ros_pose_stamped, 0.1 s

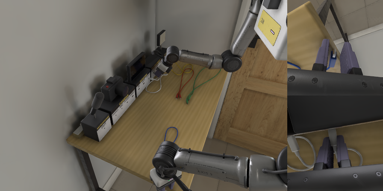R 522 -232 825, 47 -14 -87, -29 -96 0, 11. L 415 465 797, -1 0 -100, 78 62 -1, 24. Base. Camera 413 824 1493, 15 -77 -62, -98 -17 -2
right_pose: {position: {x: 0.5224, y: -0.2325, z: 0.8252}, orientation: {x: 0.956, y: -0.144, z: 0.252, w: 0.038}}
right_gripper: {position: 0.0110}
left_pose: {position: {x: 0.4153, y: 0.4651, z: 0.7972}, orientation: {x: -0.436, y: -0.900, z: 0.002, w: 0.002}}
left_gripper: {position: 0.0244}
base: {forward: 0.0000, left: 0.0000, turn_left: 0.000}

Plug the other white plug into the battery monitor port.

right_pose: {position: {x: 0.5373, y: -0.2370, z: 0.8319}, orientation: {x: 0.952, y: -0.142, z: 0.267, w: 0.038}}
right_gripper: {position: 0.0000}
left_pose: {position: {x: 0.4213, y: 0.4632, z: 0.7982}, orientation: {x: -0.436, y: -0.900, z: 0.002, w: 0.000}}
